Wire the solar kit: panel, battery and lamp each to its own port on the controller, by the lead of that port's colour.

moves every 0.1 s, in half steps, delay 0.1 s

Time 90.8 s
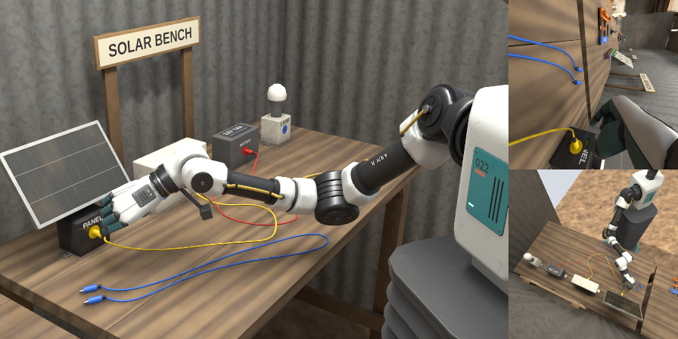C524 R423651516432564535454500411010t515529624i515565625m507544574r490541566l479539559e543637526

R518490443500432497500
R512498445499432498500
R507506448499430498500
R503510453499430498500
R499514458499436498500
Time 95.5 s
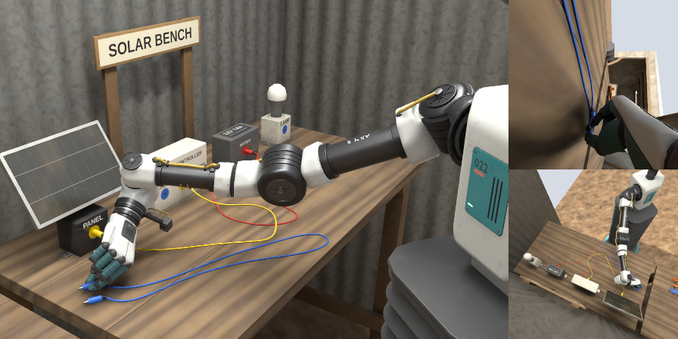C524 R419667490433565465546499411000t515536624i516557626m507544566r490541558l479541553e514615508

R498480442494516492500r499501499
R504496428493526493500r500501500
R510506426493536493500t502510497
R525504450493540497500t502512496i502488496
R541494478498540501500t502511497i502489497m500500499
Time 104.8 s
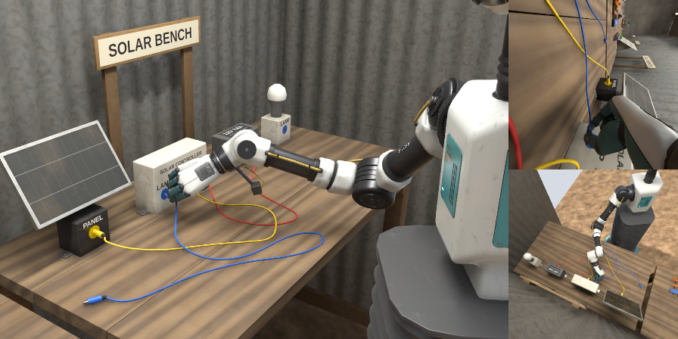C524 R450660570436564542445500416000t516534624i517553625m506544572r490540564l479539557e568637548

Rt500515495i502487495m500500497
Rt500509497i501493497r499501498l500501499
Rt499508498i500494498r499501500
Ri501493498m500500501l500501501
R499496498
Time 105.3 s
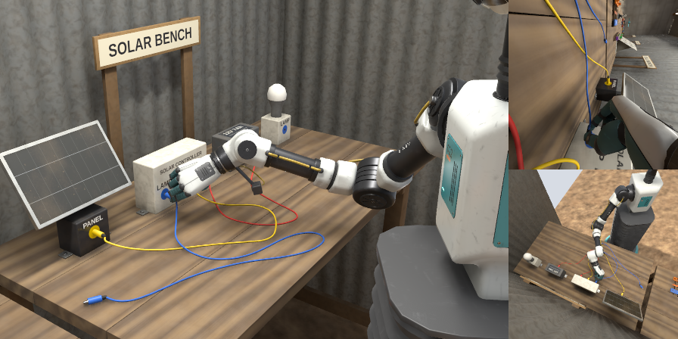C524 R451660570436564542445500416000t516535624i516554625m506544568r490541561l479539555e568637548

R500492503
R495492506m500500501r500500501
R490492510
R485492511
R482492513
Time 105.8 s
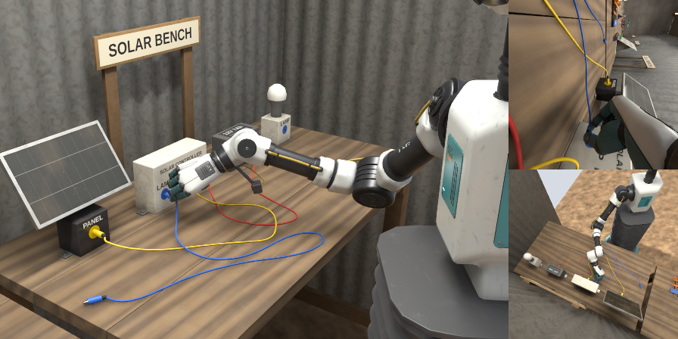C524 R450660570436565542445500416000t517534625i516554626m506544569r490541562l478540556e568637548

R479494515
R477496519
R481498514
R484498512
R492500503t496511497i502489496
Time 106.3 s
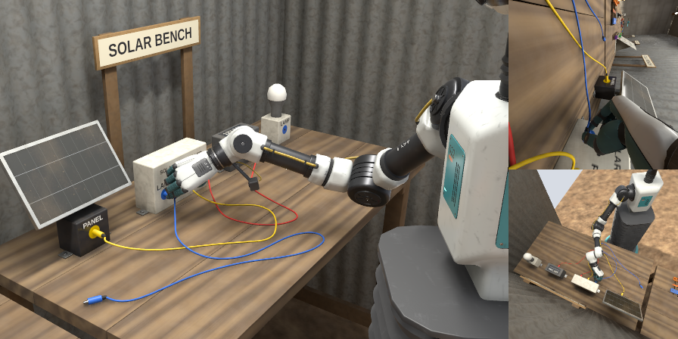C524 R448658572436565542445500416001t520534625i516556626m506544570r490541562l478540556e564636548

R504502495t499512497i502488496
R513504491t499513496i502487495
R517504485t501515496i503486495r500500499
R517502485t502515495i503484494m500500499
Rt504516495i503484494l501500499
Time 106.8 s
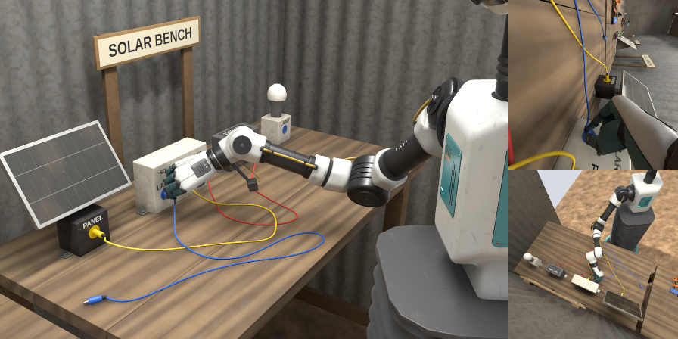C524 R448659572436564542445500416000t514535625i516555626m506544570r490541562l478540556e566636548

R510504493
Rt504510497i501489496r500500499
Rt503504499i500496499
R500498500500500500500m500500501r500500501l500500501
Rt504505499i501495498
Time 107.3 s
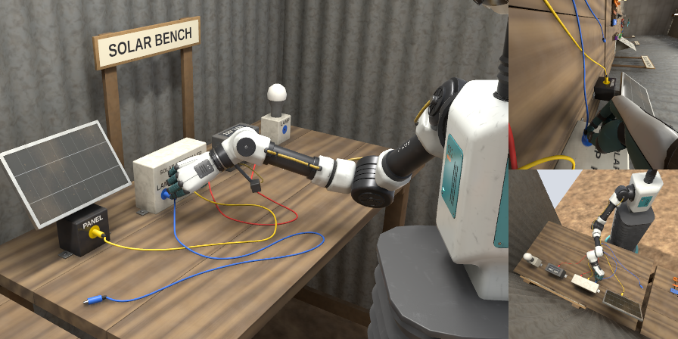C524 R450658571435564542445500416000t512540623i517550625m506544569r490541561l479540555e567637548

hold
Rm500500501
R500496497
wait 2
Rt503507498i501493498
Ri501493497
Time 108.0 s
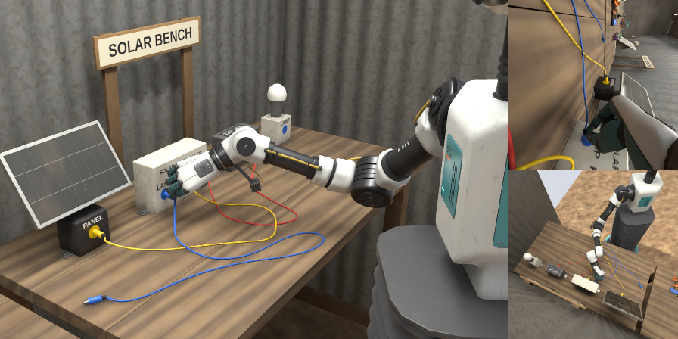C524 R449658571435564542445500416000t512540623i517550625m506544570r490541562l478540556e567637548

Rt504508497i502492497m500500499
Rt504510496i502491496r500500499
Ri502490496l500500499
Rt502505498i500495498m500500499
Rt503503499i500497499l501500500
Rt502498500i499503500m500500502r500500502l501500501
Rt502491501i498512501m500500504l501499503
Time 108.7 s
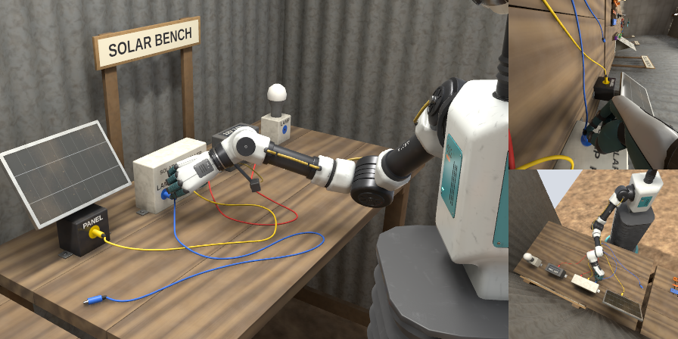C524 R449658571435564542445500416000t513540623i518549625m506544569r490541561l478540555e567637548

Rt502489501i497515500m500500505
R502496499t502490501r500500502l500499503
Rt501494501r500500502
Rt500498500
Rr500499501
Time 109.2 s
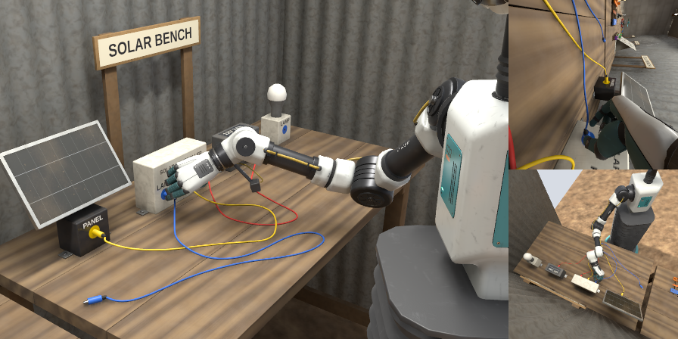C524 R449658571435564542445500416010t515529624i515564625m506544574r490541565l479539559e567637548

Rt500501500r500499501
hold
R506490491
R512476479499500498500
R516460457499496498500
R512450427500488500500
R503450402502478499500
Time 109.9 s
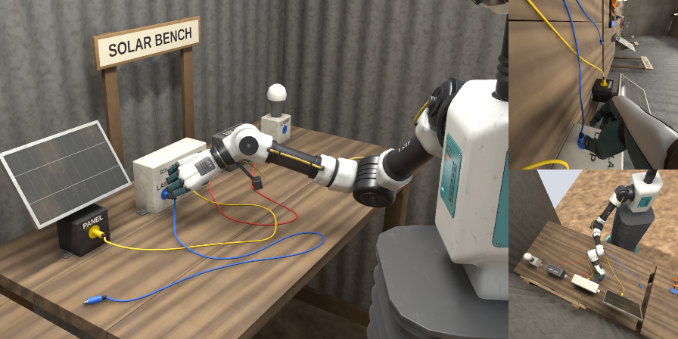C524 R451655567436564541446499416010t515529624i515564625m506544574r490540566l479539560e569637549

R493458381502468499500
R483466371499460498500
R478476370499454498500
R473484371499452498500
R469492372500450500500
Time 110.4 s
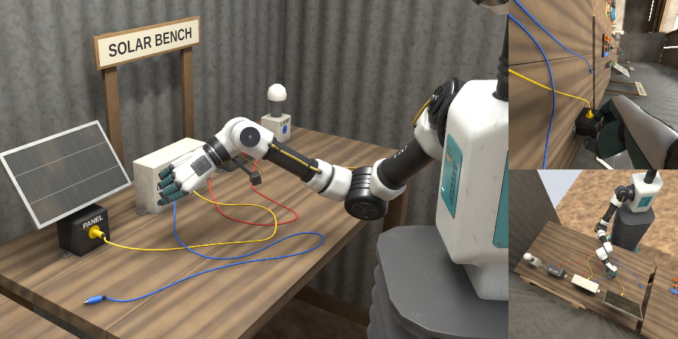C524 R449647543428565526466500406010t515529624i515564625m506544574r490540566l479539560e561641539

R468496370500450500500
R467500373500450500500
R466506374499448498500
R461512375499446498500
R459518382499448498500
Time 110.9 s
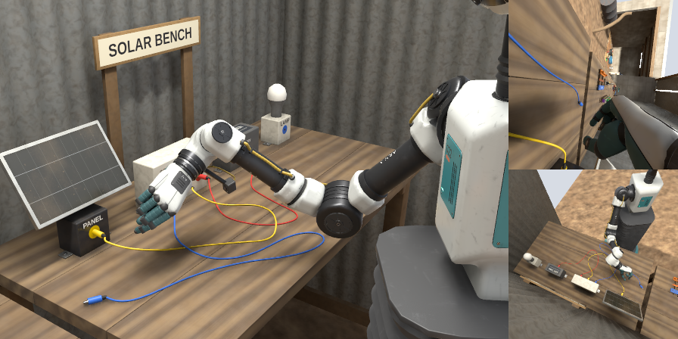C524 R440646508424565492511500401010t515529624i515564625m506544574r490540566l479539560e543640521

R462524397500454497500
R469526419502464499500
R478524446500476500500
R487518472500488500500
R496510488
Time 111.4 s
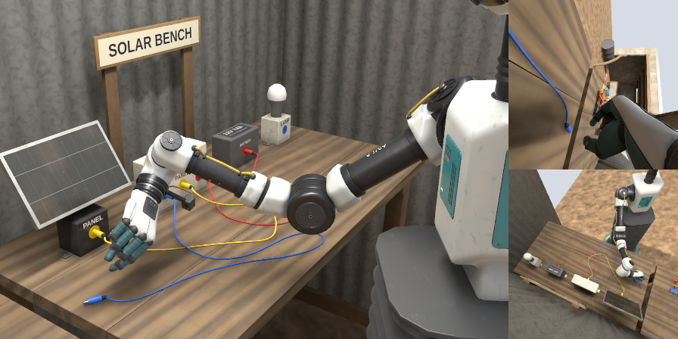C524 R431653485432566467544500410010t515529624i515564625m506544574r490540566l479539560e527629507

hold
R503498498500500500500
hold
R500498497
R495508496
R489522491
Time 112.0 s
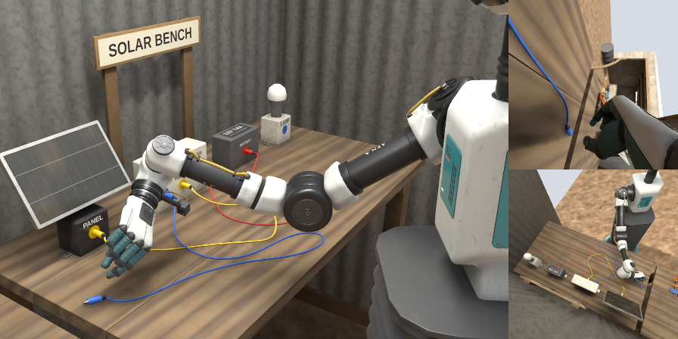C524 R430654484433566465546500411010t515529624i515564625m506544574r490540566l479539560e526628506

R483538487501502502500
R481546484
R485550486
R487544489500500500500
R493534493
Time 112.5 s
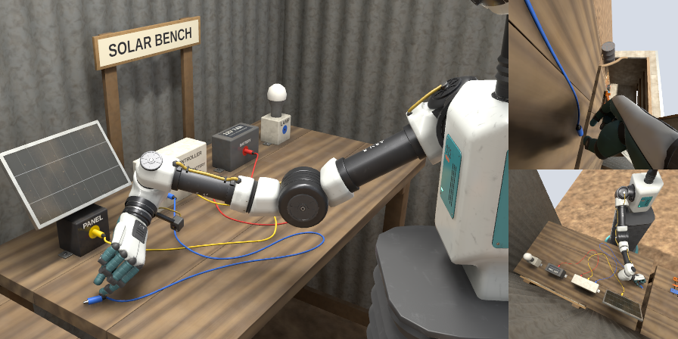C524 R427663482433566466545500411010t515529624i515564625m506544574r490540566l479539560e523624504

R496522495
R500510497
hold
Rt501501500
Rt501507498i501495499m500500499r500500499l500500499
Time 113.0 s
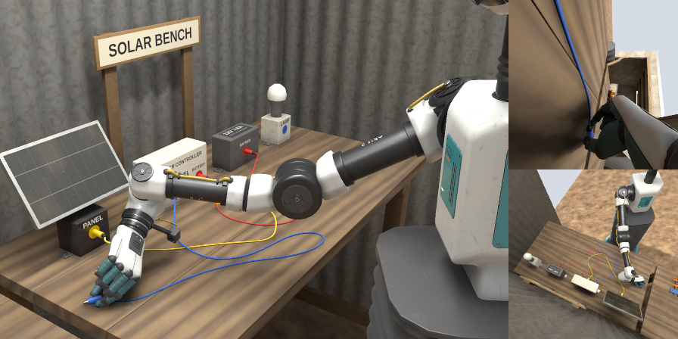C524 R425669481432565466545500411010t514529624i515564625m506544574r490540566l479539560e520620503

Rt502513496i502489497m500500497r500500497l501500497
Rt502516495i502485495
Ri502487496m500500497r500500497
Rm500500497r500500497l501501497
Rm500500497
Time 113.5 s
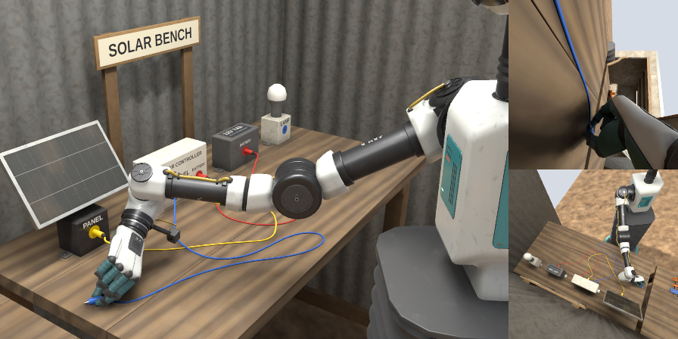C524 R425669480432565466545500411000t515537622i516560624m506544571r490540563l479539557e520620503

Rt501510497i502488496m500500497r500500497
Rm500500497r500500497l500500498
Ri502487496m500500497l500500498
R502494499500500500500
R506476505t501511497m500500497r500501498l500501498
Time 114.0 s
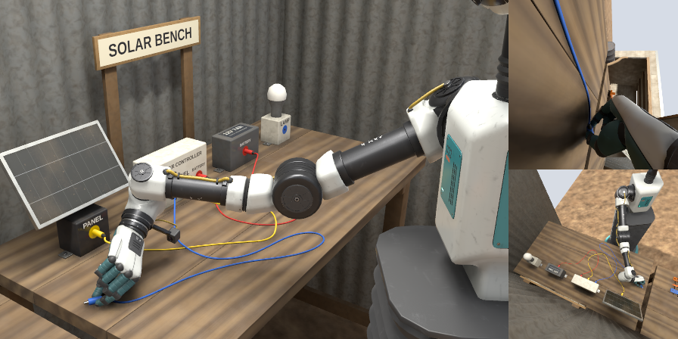C524 R425669480432565466545500411000t515537622i516560624m507544567r490540559l479540553e520620503

R509452516
R520430538502506499500t501508498i501493498m500500497
R529418558502512499500t501503499i501497499m500501498r499501499l500501499
R542418578500518500500t501504499i501495499
R549420595500524500500t501506498i501493498r499502499
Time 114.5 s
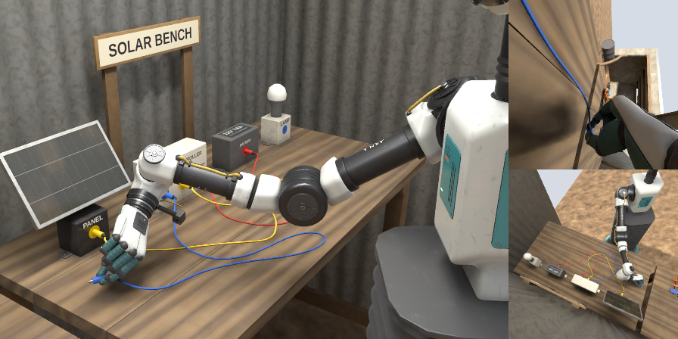C524 R427658487432566469542500409000t515537623i516560625m507544563r490541557l479541551e525626507

R554424609500528500500t501508497i501491497
R555430613500530500500t501510496i502490496
R555436616500528500500t501512496i502488496
R554440619500530500500t501513496i502487496
R555444621500530500500t501512496i501488496
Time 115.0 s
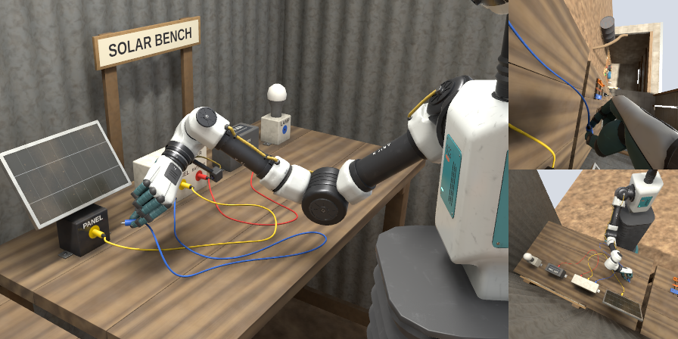C524 R439641513426566485521500402000t516537623i516559624m507545562r490542556l478542551e539634527

R555448621501530502500
R556450625501530502500
R555452623498530501500t500507498i501492497
R554454626500530500500t500503499i501496498
R553456624500530500500m500500501
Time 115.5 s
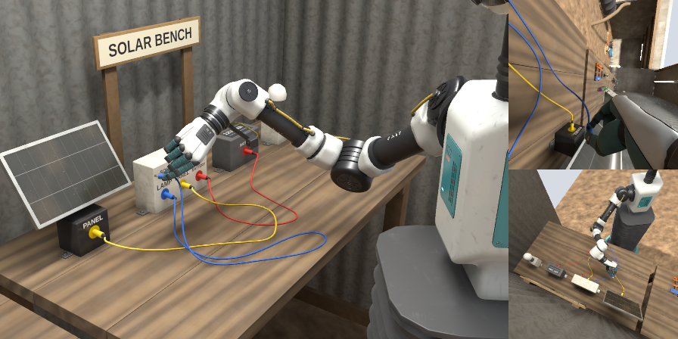C524 R452630544425566503496500400000t516537623i516559625m507545562r490542556l478542551e559627554

R550460624500532500500
R550462627500532500500t500505499i500495499l500500501
R545464620501532502500
R539468612503530500500
R525476588503522500500
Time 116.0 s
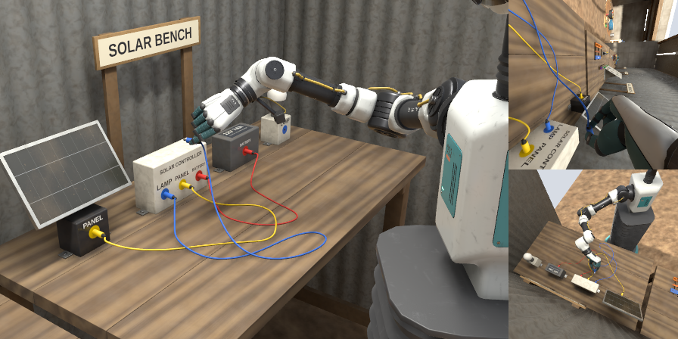C524 R465621575428566522470500405001t515536623i516560625m507545563r490543556l478542551e581601574

R513486565500514500500
R503494538
hold
hold
hold
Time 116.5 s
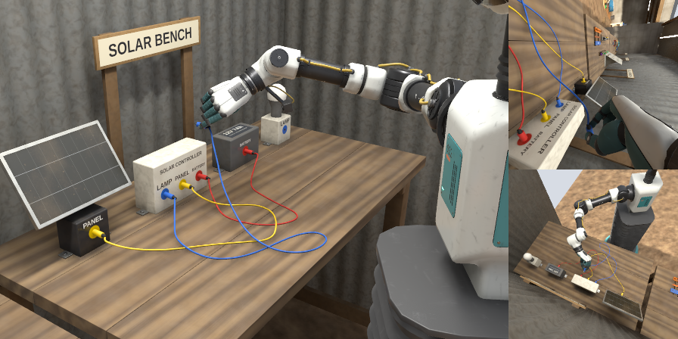C524 R468618590431566530460500409001t515537623i516560625m507545563r490543556l478542552e585591577

hold
hold
B499499500
B498496499
B496491497
B494487496
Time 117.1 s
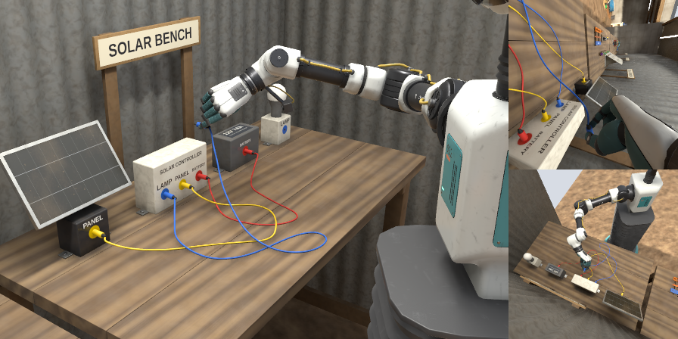C524 R468618590431566530460500409001t515537623i516560625m507545563r490543556l478542552e586591578

B492482495
B490479494
B488475493
B487472492
B486469491
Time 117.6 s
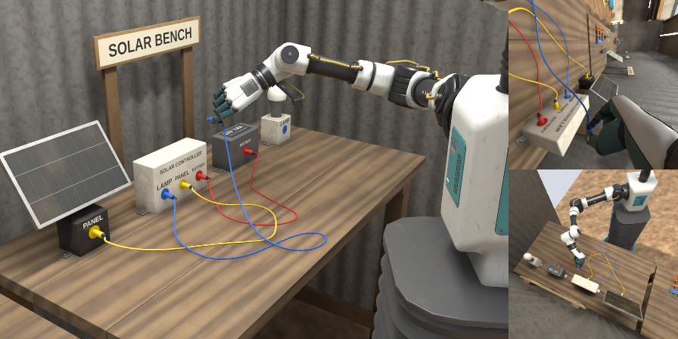C524 R476619603432566532458500409001t515537623i516560625m507545563r490543556l478542552e594591587

B484467490
B483464489
B482462489
R504496499 B482461489
B480459488
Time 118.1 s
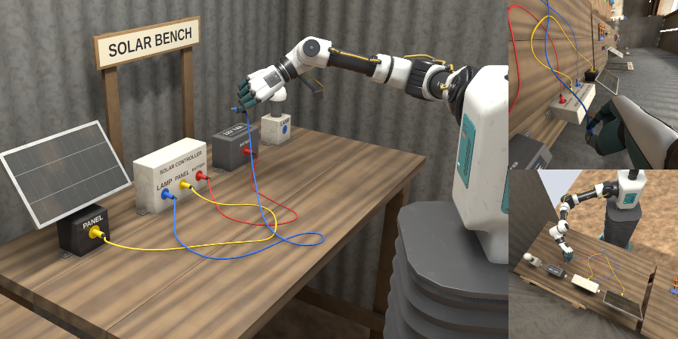C524 R490618622433566534455500411001t515537623i516560625m507545563r490543556l478542552e608591604

B480459487
B480459487
B481460488
B481460489
B481461489
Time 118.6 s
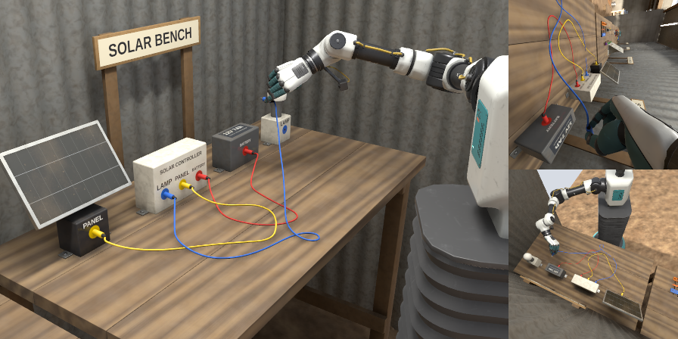C524 R512618649434566537450500413001t515537623i516560625m507545563r490543556l478542552e627591624

B482462489
B483464489
B485467490
B486470491
B487473492
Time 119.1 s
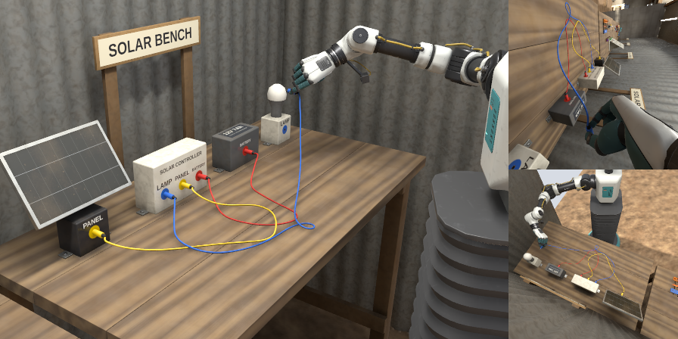C524 R530618671436566540447500415001t515537623i516560625m507545563r490543556l478542552e645591641

B488476493
B491480494
B493483495
B494487497
Rt501505499 B496491498
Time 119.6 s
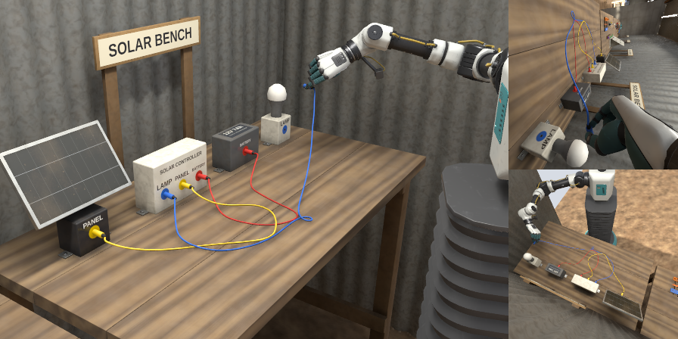C524 R542618684437566541445500416001t515537623i516560625m507545563r490543556l478542552e656591652

hold
hold
hold
hold
hold
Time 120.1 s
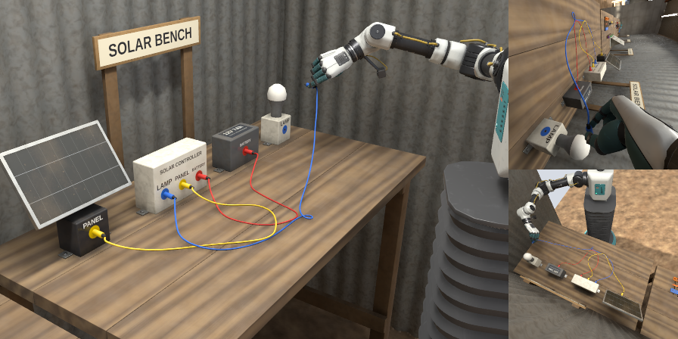C524 R544618686437566542445500417001t515537624i516560625m507545563r490543556l478542552e658591654

hold
hold
Rt501506498i501494499
hold
hold
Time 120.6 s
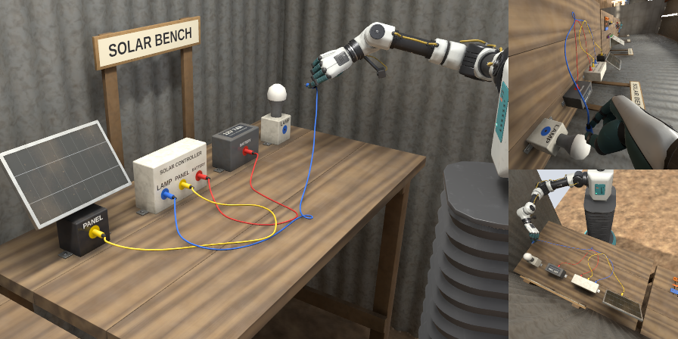C524 R544618686437566542445500417001t516537624i516560625m507545563r490543556l478542552e658591654

Rt500506498i501492498
hold
R500506497t500508498i501490497
R500522497499498498500t500509497l501500500
R500544497
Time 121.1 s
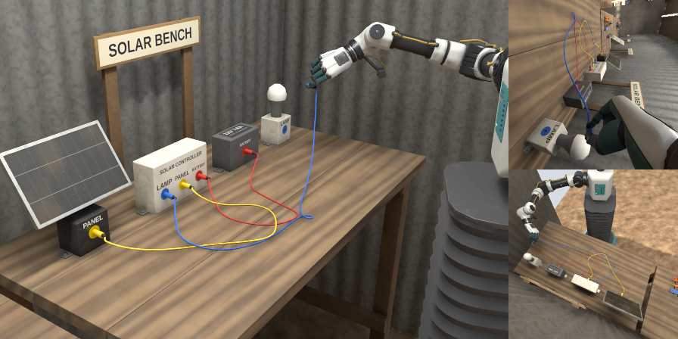C524 R544619686437566542445500417000t516537624i516560625m507545563r490543556l478542552e658591654

R499558498498496497500i502490497l500500499
R496574501
R492584503498496497500
R487592507499496496500
R484592509
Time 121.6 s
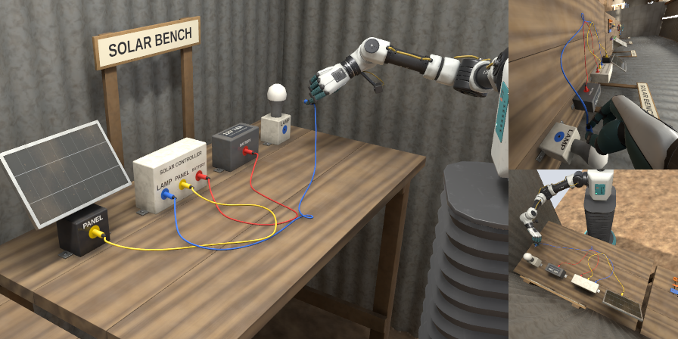C524 R543634687438568539447500415000t515538624i516560626m507545563r490543556l478542551e654604651

R477588512500498497500
R473578517499498498500
R465562520
R464544521t501509497m500500499
R467524516t501511496i501488496
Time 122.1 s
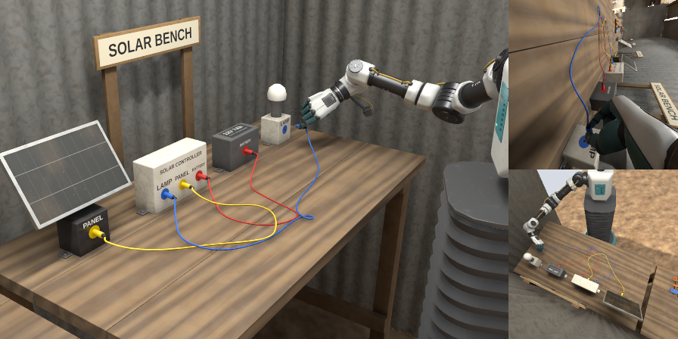C524 R537655691438569537449500414000t515538624i516560626m507545563r490543556l478542551e638619643

R477508512t502513495i502485495
R486498508t502516494i503483494
Rt501509497i502490497
hold
hold
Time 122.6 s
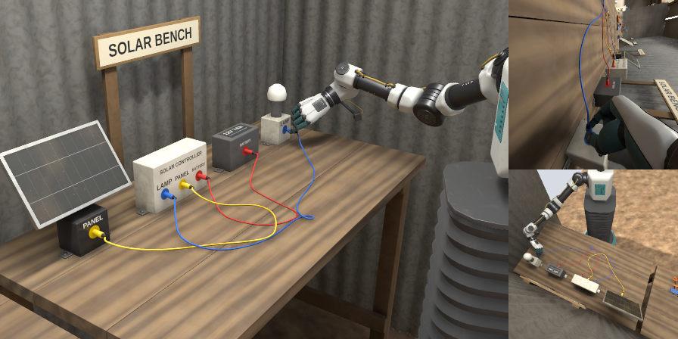C524 R531659694438569537449500414000t515538623i517560626m507545562r490543556l478542551e626619640

hold
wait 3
R504494495
hold
hold
hold
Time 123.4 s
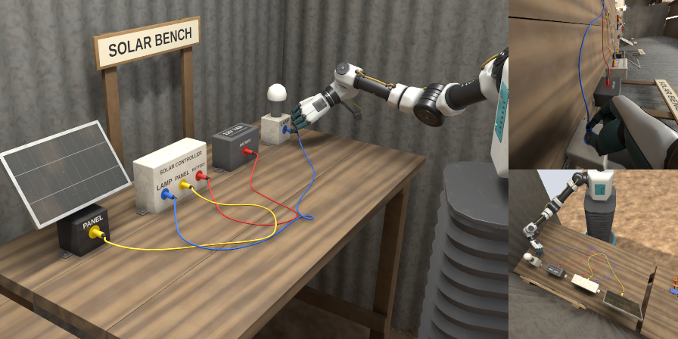C524 R532658694438569537449500414000t515538623i516560626m507545562r490543556l478542551e626619640

hold
R500496497t502512496i502487495
R499496498
R496496498t502513496
R496496498
R494496499
R496496501
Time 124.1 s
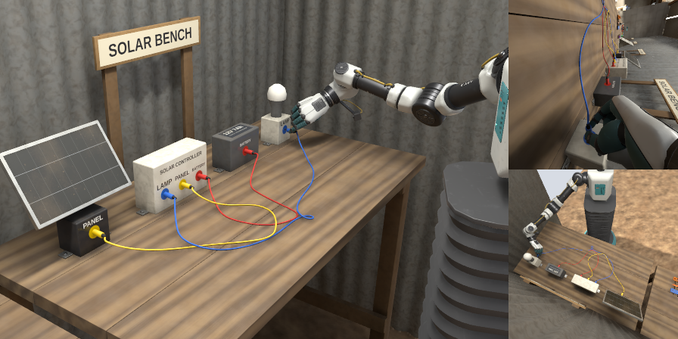C524 R531658694438569537449500414000t516538624i517559625m507545562r490543556l478542551e625618640

R494494505500498500500
R494496505500496500500
R492496506500494500500t501516494i502484494
R489496505502494499500t500519492i502481492
R487496507502494499500t501522491i503478491
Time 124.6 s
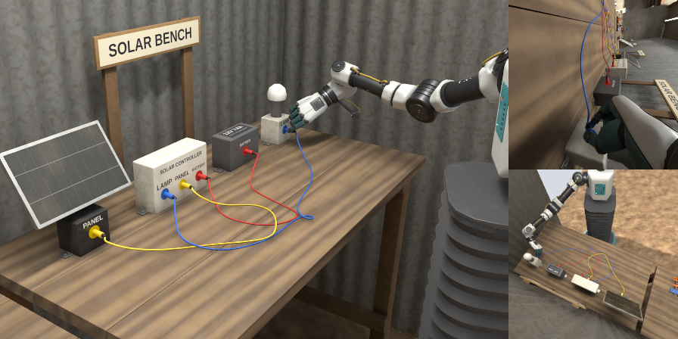C524 R530658696437570535451500413000t517538624i517559625m507545562r490543556l478542551e619615640

R488496504501494502500t501524489i504475489
R490496503t500526488i505473488
Rt499526487i505471486
hold
Rt498526487
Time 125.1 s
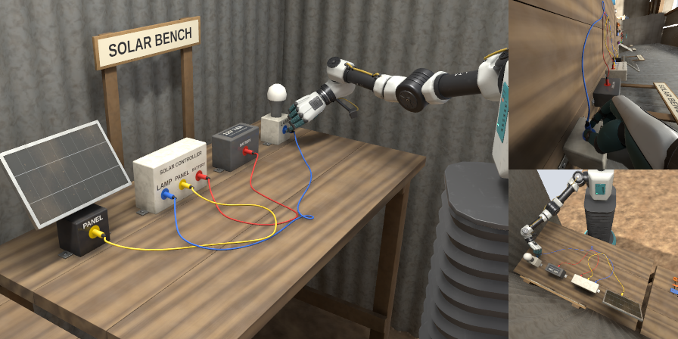C524 R528658696436570532455499411000t519540623i516559625m507545562r490543556l478542551e611608639

hold
R494496502
R491496504e468452496
R490496500e464448499
Rt500525488e477466499
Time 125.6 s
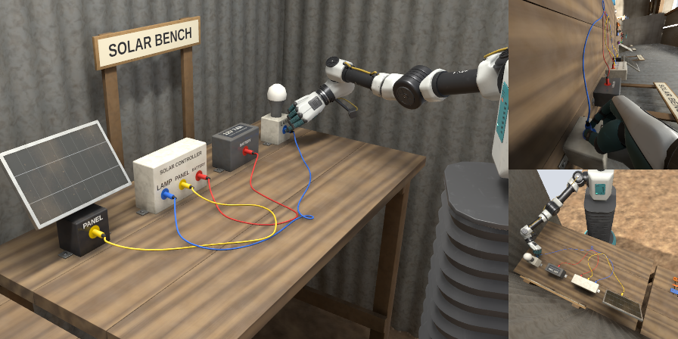C524 R528659697436570532455499411000t519540623i516560625m507545562r490543556l478542551e609605639

R493496500e503502498
R499496498e531548502
R505498494e548566502
R509500489e548554502
R511500487
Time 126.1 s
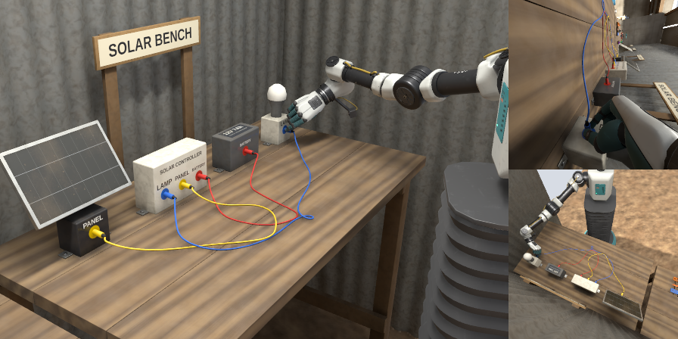C524 R528658697436570532455500411000t520540623i516559625m507545562r490543556l478542551e611608639

hold
hold
hold
R504494495500500500500
Rt499527487i505473487
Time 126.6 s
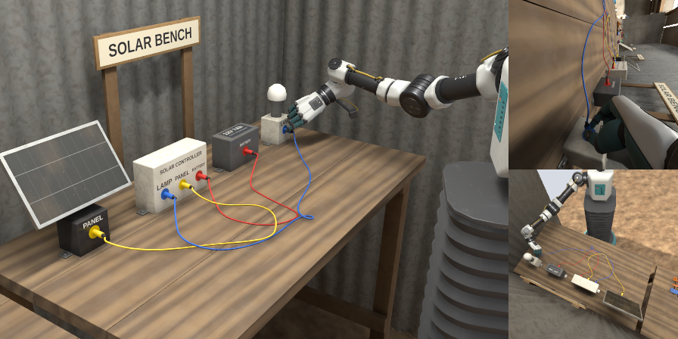C524 R528658696436569533454500411000t519539623i516558625m507545562r490543556l478542551e616612640

R505494494
hold
R504494495
hold
hold
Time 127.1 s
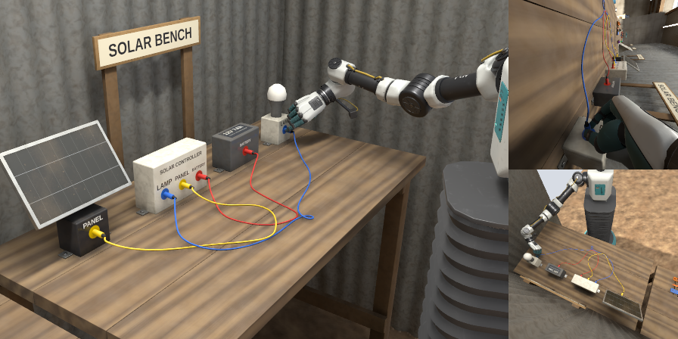C524 R528658697436569533454500411000t519540623i516559625m507545562r490543556l478542551e615612640

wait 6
Rt500515494i503484494
Rt500501500i500498500
Rt500498500i500502500
Rt499496500i499504500
Rt499489500i500509500m500500502r500499502l500499501
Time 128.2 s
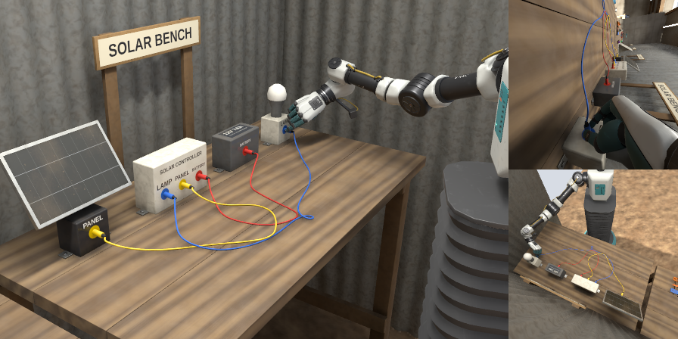C524 R528658697436569533454500411000t520538624i516560626m507545562r490543556l478542551e615611640

Rt497477500i499521499m500500504r500500504l501499504
R502494496t497481501i499515500m500499508r500499503l501497504
Rt497488500i499508499m500498508r500499506l501499505
Rm499499507
Ri500499500m499500504r500500504l501500503
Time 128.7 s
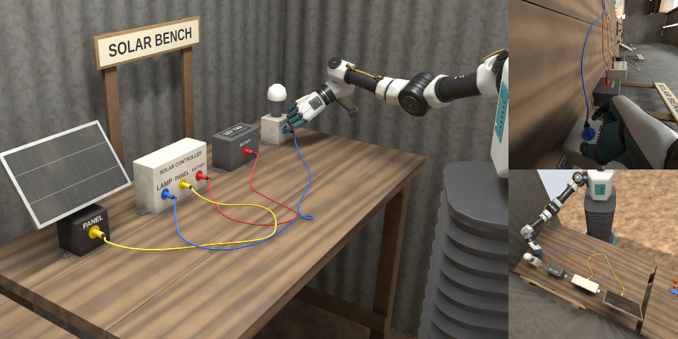C524 R528658697436569533454500411029t516517624i515578625m507544569r490541560l478539555e615611640

Rm500500503r500500502
Rr500500502l500500502
Rl500500502
hold
R507490493r500499501
R515482489
R527466486500500497500
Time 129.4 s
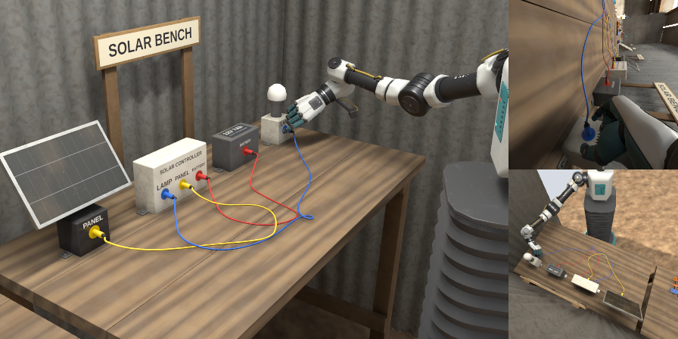C524 R528658696436569533454500411029t515516624i515577625m507543574r490541565l478539559e615612640

R535448480
R544432473500500500500
R556422462
R566422455
R565432453
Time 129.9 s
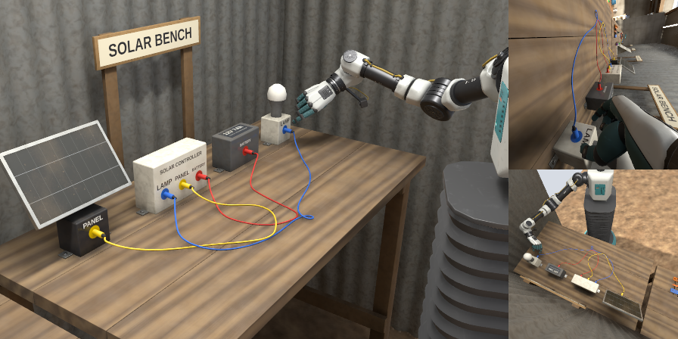C524 R535648693437570533454500411029t515516624i515577625m507543574r490540566l478539560e635615645

R552450460
R535468470
R520482480
R509492489
R504496495
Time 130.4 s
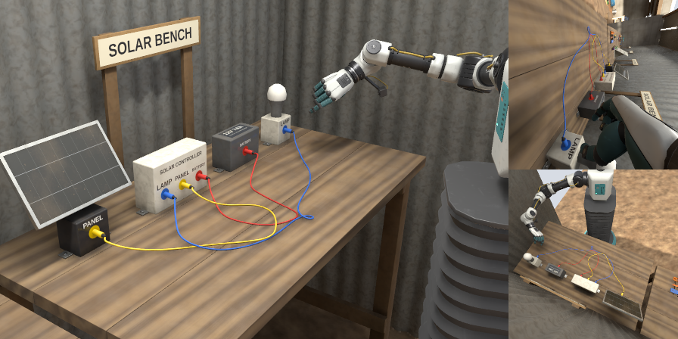C524 R547636684436570533454500411029t515516624i515577625m507543574r490540566l478539560e657598652

hold
hold
hold
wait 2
R500498497
hold
